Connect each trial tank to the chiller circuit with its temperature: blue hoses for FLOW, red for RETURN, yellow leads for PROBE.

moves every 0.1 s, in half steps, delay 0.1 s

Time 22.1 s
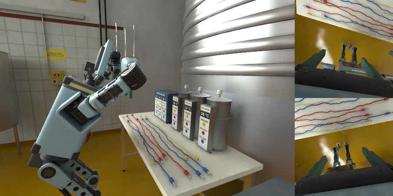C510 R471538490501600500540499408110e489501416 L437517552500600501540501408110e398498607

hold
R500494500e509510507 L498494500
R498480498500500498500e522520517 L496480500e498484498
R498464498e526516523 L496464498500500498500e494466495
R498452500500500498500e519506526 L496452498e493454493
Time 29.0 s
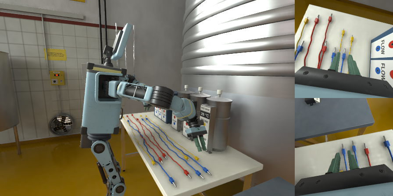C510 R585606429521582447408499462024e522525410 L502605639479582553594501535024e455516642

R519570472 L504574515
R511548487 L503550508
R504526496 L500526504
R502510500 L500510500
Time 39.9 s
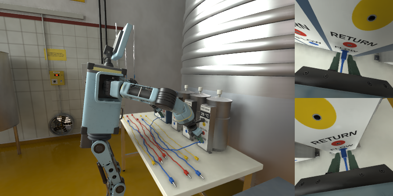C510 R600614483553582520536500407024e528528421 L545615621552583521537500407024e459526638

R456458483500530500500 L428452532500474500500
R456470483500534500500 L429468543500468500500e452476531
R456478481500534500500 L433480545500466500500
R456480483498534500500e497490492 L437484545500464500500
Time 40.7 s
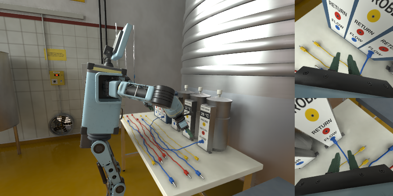C510 R580602475557582494489500401024e524524412 L516602637539582542574500432024e438519651

R455498485500534500500 L443498544500466502500
R455500485498534500500 L443500542502466500500
R455500485498534502500 L443502540502466500500
R455502485500534500500 L443502542500466500500e471496507
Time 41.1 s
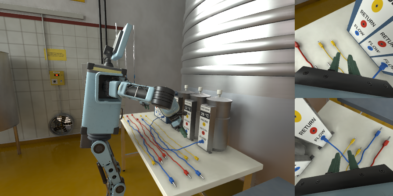C510 R570601471553582479463500407024e524526413 L503601646526582550589500454024e430519654

R455504485500534500500 L443502542500466500500
R455504485500534500500 L441504542500464500500
R453506485500532502500 L441508540500464500500
R451508485500532502500 L441506542500466500500
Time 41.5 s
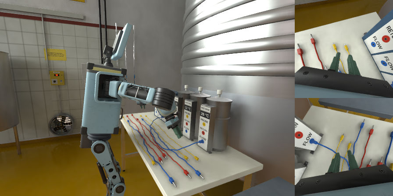C510 R558602467545582465438500422024e525528415 L489602657510582556598500482024e422520656

R451510485498534500500 L439508542500466500500
R451514485498534500500 L437510541500466500500
R451516485500534500500 L435514543500466502500
R449520484500534500500 L433518545500466502500
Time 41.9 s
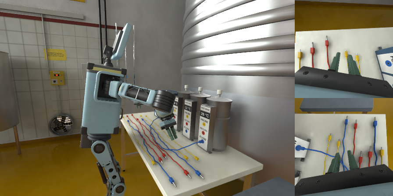C510 R549604464536582455422500437024e525531416 L477604665497582557600500505024e415521656

R449528486500534500500e501518508 L431528545502466500500
R449536486500532500500 L431536545502468500500
R459544487498526500500 L442548536500480500500
R471550491500516500500 L459552528500490500500
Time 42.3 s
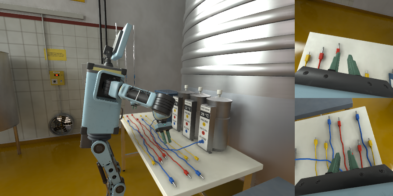C510 R538610461523582448409500459024e525535418 L462610675482582555595500531024e408523657

R484542496500508500500 L476540515
R494524499 L493524505
R498512500 L500512500
hold
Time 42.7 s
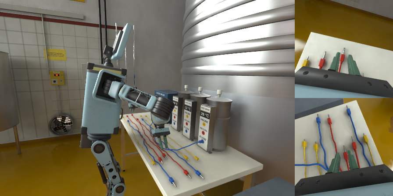C510 R534619460519582446406500467024e525540419 L456619679480582554594500535024e407525657

R500502500 L500500500
hold
hold
hold
R500508500 L500508498500502500500
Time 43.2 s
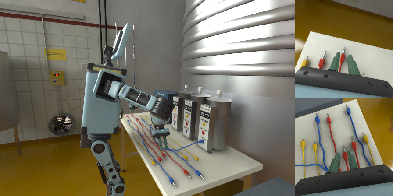C510 R533620460519582446406500467024e524541419 L456619679480582554594500535024e407526657

R500518502500498502500 L500518498500504500500
R500528502 L502530498500504500500
R500534502 L502536498500504500500
R498536500 L500536498500504500500
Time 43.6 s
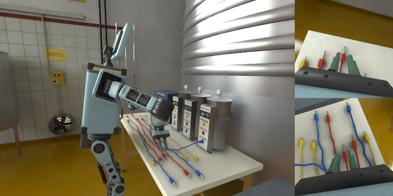C510 R533623460519582446406499466024e525542421 L456623678481582554595500533024e409527656

R500532500 L500532500
R500524500 L500524500
R500514500 L500514500
hold
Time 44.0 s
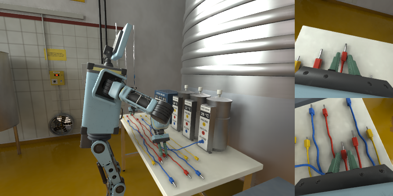C510 R533630460519582446406499466024e524546422 L456630678482582554595500531024e412530656

hold
R500502500500500500476 L500500500500500500476
hold
R498500500
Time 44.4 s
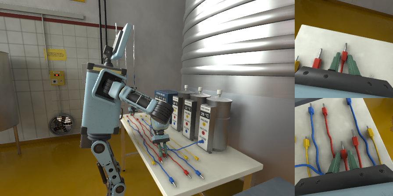C510 R533631460519582446406500466022e524546423 L456631678482582554595500531023e413530656

hold
hold
hold
R504484500500496500500 L504480498
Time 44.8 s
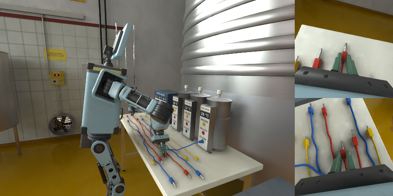C510 R533631460519582446406499466015e524546423 L456631678482582554595500531015e413530656

R510466503500492500500 L513458495500504500500
R521452506502480500500 L534440488500516500500
R529450509502468500500 L553432480500530500500
R535454512500464500500 L565436475500536500500
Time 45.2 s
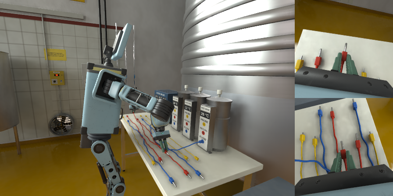C510 R536623461525582449411500455015e525542421 L462621676487582556597500522015e410527656

R537460514500464500500 L565446473500536500500
R539464514500464500500 L564454471500536500500
R537466514500464500500 L564458471500536500500
R535470514500464500500e499468488 L562464469500538500500
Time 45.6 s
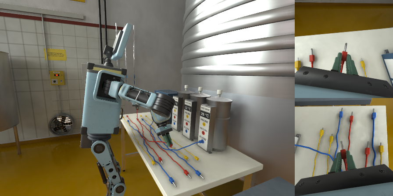C510 R544614464538582458426499432015e525536417 L476609670503582557600500495015e410524657

R537470514500464500500 L560468464500538500500
R537472514500464500500 L558470462500536500500
R535474514502464500500 L558472462498536500500
R536472516502464500500 L557474460498536500500
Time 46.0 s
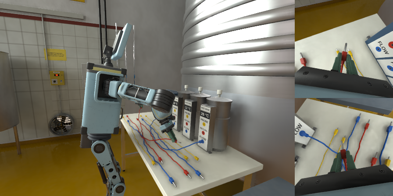C510 R553607468549582472451500413015e524528413 L491601661521582553593500463015e414521656

R537474514500464500500 L555476456500536500500e524486499
R537476514500464500500 L555478454500538500500e526484497
R537476514502464500500 L555478454500538500500
R538474516502464500500 L556478450500536500500
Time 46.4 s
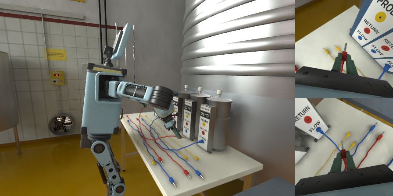C510 R561602471554582485474499404015e522525409 L501596652533582546581500441015e419519656

R536478516500464500500 L554484446498536500500
R538476516500462498500 L557486442498536500500
R541476515500462500500 L555488438500536500500
R543476515502464500500 L554492431500538500500
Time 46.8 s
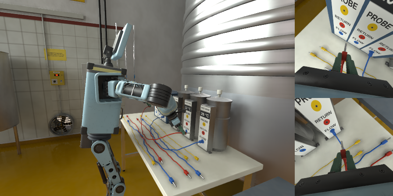C510 R569596474557582501502500400015e519521405 L514593640544582535562500421015e425517655

R547478515502464500500 L556498426500536500500e552490486
R551484516500464500500e502482502 L557508418500530500500e565494477
R555498514500466500500 L557518418500524500500e572506472
R553522514500478500500 L556530434498514500500
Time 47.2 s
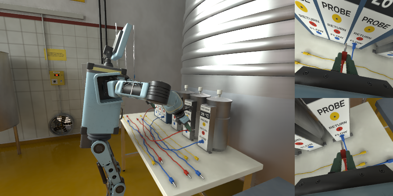C510 R580592477554583516529500404015e518518404 L526593623552582523540500408015e437516651

R543552511500490500500 L547544455498504500500
R531540509 L534532480
R518522504 L519520496
R506508501 L506508503
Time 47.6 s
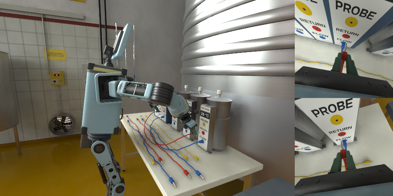C510 R588601480553583521536500407015e522520409 L535601615553583520536500407015e450520645

R500504502
L500502500
hold
hold
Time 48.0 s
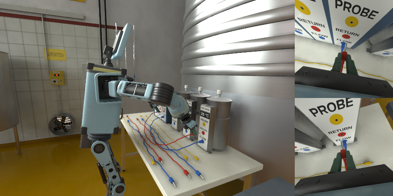C510 R589601480553582520536500407015e523521410 L536602615553582520536500407015e451521644

hold
R510500499 L507502507
R520500498498500502500 L515502514502500500500
R520502500 L517502512
R518500502 L517502510
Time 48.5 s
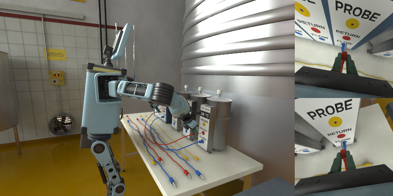C510 R592601480552583520536500407015e524521412 L538602617553582521536500407015e452521644

R516500504 L515500508
R514498504 L511500505
R514500504 L513500506
R515500506 L515500506
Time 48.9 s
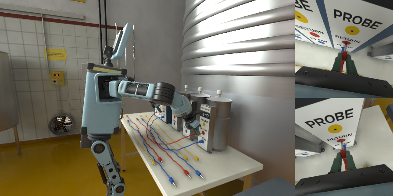C510 R594601481552583520536499407015e525521414 L541602618553582521537500407015e453521643

R513502506 L519500508500500498500
R511502505 L513502506
L506500501
L504500500
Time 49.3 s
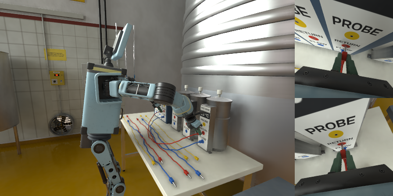C510 R597602482552583519536499407015e526521416 L543602619553582521537500407015e454522642

hold
hold
R508500503 L510500503
R513500506 L515500506
R519500508500500498500 L521500508
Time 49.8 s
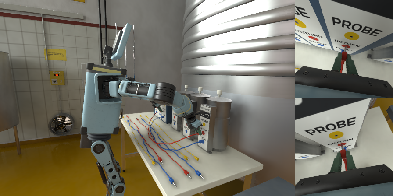C510 R597601482552583519536499407015e526521416 L543602619553582521537500407015e455522642

R523500509502500496500e508496515 L527500509500500496500
R525500509e508496515 L529502509
R529500511 L535502512503500494500
R533500514500500496500 L539502514
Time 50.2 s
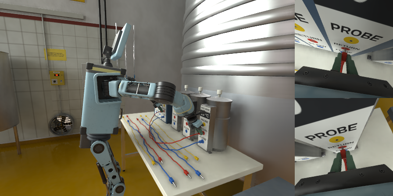C510 R600602483552583520536500407015e528521419 L545602620553582521537500407016e456522641

R533500514503500494500 L541502515
R531500511 L535500512
R535500512 L531500509
hold
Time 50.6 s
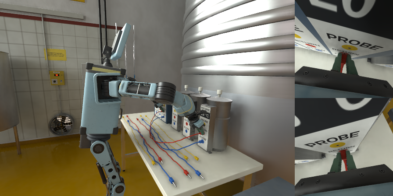C510 R602602484553583520536500407016e529521421 L549602621553582522537501407015e458523639

R529500511
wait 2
L523500507
L517500506500500496500
L510500501498500498500
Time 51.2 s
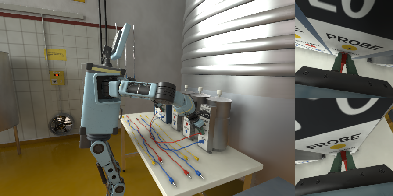C510 R603602484552583520536500407015e529521422 L549602621553582522536501407015e458523639

L504500498
L502498498
L500500496500498500510
L500498496500498502506
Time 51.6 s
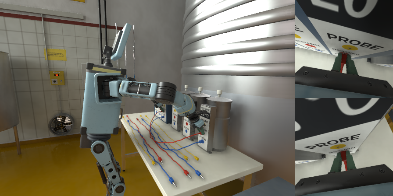C510 R603602484552583520536500407015e529521421 L549602621554582521536500407015e458523640

hold
L504504504500500500500
L504506502
L498506500
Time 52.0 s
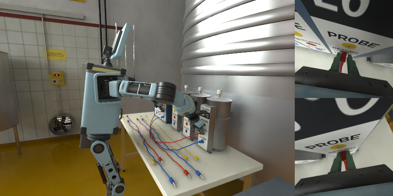C510 R603602484552583520537500407015e529521421 L548601621553582521537500407021e457522640

L489506495e493492505
L481506492
L479504492
L481506494500502502500
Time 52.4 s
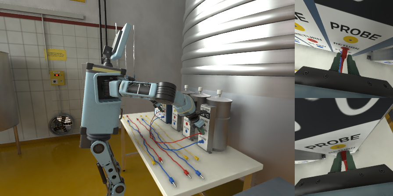C510 R603602484552583520537500407015e529521421 L544602619554582522537500407021e456521641

L489506495
hold
L504504500
L504504502500500500479
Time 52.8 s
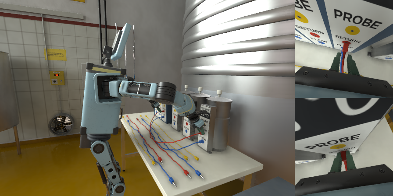C510 R603602484552583520537500407015e529521421 L540602618553582521536501407021e454521643

hold
L506504501
hold
hold
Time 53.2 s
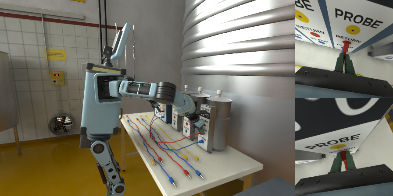C510 R603602484552583520537500407015e529521421 L540602618554582521536501407006e453521643

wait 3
L510506501
L512506501
L512508503
hold
hold
L518508504
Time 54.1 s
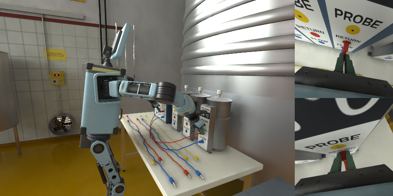C510 R603602484552583520537500407015e529521421 L540602618553582521536501407006e454521643

L521508506500500498500
L527508509
L533508512
L539508514500502496500
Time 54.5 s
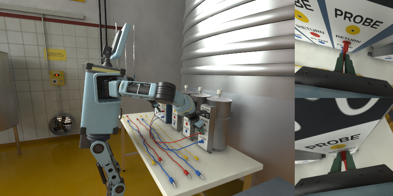C510 R603602484552583520537500407015e529521422 L540602618553582522537501407007e454522642

L539508514
L539508512500500496500
L539508514
L539508512
